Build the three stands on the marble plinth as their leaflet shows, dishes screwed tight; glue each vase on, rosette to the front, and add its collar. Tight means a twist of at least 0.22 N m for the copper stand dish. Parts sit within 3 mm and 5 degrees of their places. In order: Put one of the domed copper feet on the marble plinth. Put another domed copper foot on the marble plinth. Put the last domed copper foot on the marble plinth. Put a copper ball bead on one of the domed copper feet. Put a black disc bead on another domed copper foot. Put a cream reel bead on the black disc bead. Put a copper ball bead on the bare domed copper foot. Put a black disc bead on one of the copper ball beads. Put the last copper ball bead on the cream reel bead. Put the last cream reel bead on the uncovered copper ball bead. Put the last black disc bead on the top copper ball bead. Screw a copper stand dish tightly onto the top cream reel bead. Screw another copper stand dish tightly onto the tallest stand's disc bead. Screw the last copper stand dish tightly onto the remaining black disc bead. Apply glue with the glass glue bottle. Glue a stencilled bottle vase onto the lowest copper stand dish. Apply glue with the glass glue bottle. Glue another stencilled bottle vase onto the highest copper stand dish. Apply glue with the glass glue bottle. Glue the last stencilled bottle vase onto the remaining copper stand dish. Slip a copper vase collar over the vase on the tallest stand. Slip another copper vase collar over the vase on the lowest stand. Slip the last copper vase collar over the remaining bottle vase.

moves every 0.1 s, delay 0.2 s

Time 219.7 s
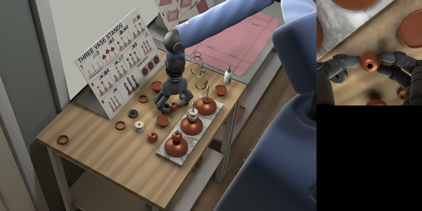C548 R520846560500600500406500467035t500469659i515527661m485525660e613711583

Rt500504499i500497499m500498499
R500497499t500505499i500496499m500497499
R500489499e501492501
R502478499i500495499
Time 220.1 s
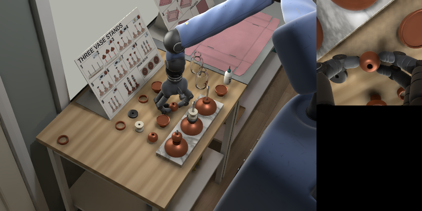C548 R520846560500600500406500467033t500470658i515527660m485525660e613711583

R509466500m500496499
R519458501
R530453504t500505498e536474500
R537453505t500506498i500494498
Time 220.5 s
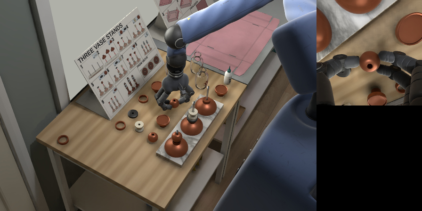C548 R523836561499600500406500467033t500471659i515527660m485525660e620703583

R540453505m500496499
R540453505
R537457505e544480494
R532463504e536481493
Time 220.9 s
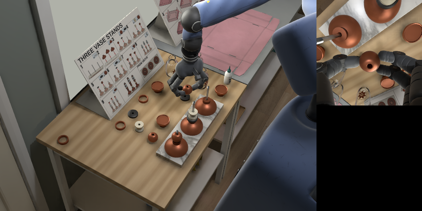C548 R538817563499600501406499467032t500471659i515526660m485525660e640693582

R524478503e525487494
R517492501e516493496
R509499500
hold
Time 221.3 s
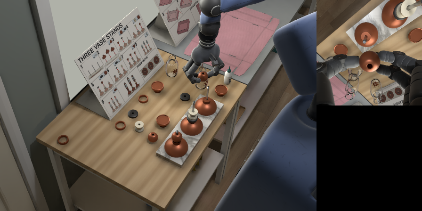C548 R550805565499600500406499467032t500471659i515526660m485525660e653687579

hold
hold
R501499497
R504500489501500499500
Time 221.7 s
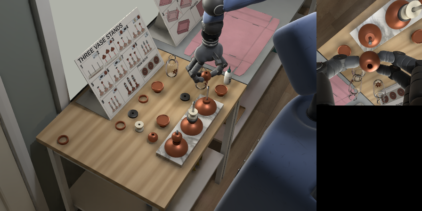C548 R552805565500600500406500467032t500471659i515526660m485525660e653687579

R506502481501500498500
R506503482
R504504487
R502505493
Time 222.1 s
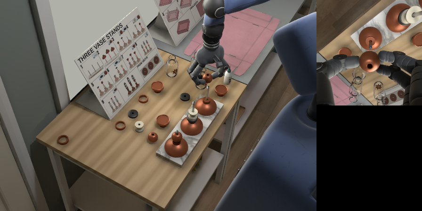C548 R553806561501600501406501467032t500471659i515526660m485525660e652687580

R500506497
R500508499
R500512499
R500521498
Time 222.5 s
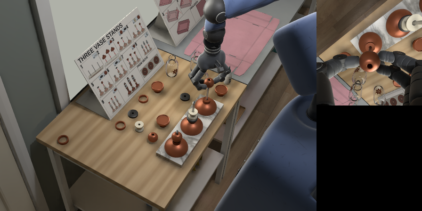C548 R554809558502600501406502467032t500471659i515526660m485525660e651689580

R500529498
R500532499
R500530499
R500521498
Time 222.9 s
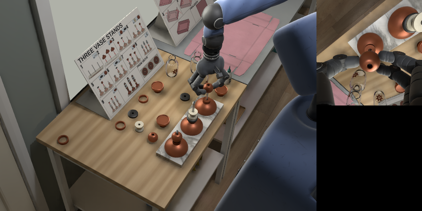C548 R554819558502600501406502467032t500471659i515526660m485525660e649696581

R500513498
hold
R500500498
hold
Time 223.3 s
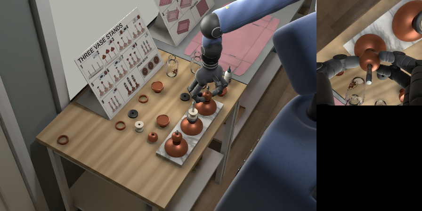C548 R554828558502600501406502467032t500471659i515526660m485525660e648700582

hold
Rt500505498i500496499
R500498499t500502500i500498500m500499500
Rt500499500i500501500m500501500
R500496499t500498500i500502500m500502500
R498486500500499500500t500497500i500503500m500503500
R493476504500495500500t500496501i500504500m500504500e501487499
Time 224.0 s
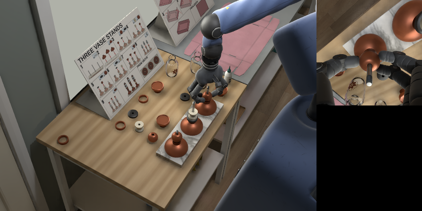C548 R554828558502600501406502467034t500470659i515527661m485525660e648700582

R483475514500481500500t500495501i500507500m500508500e492484500
R472482523499467500500t500497500i500505500e482486501
R465488529498459500500t500498499e474483501
R464490532499457501500e472483500
